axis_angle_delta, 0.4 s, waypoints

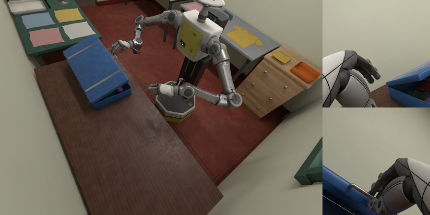R 647 -292 979, 87 -4 -50, 50 -2 87, 4, tips 17 41 134, 25 60 135, 6 61 135, -11 43 71. L 632 209 1023, 39 -58 -72, -74 27 -62, 59, tips 12 -13 134, 26 -88 135, 7 -89 135, -11 -43 72. Base. Camera 1035 658 1776, -42 -35 -84, -78 61 14

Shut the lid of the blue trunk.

right position: -0.3 0.0 -1.0; rotation: 0.05 -1.00 -0.02 0.2; gripper: 0.0; thumb: 0.1 0.6 -0.2; index: 0.0 0.0 0.0; middle: 0.0 -0.2 0.0; ring: 0.0 0.0 0.0
left position: 0.0 0.1 0.0; rotation: -0.93 -0.36 0.06 0.1; gripper: 5.9; thumb: 0.0 -0.1 0.0; index: 0.0 0.1 0.0; middle: 0.0 0.2 0.0; ring: 0.0 0.0 0.0
base: 0.0 0.0 0.0
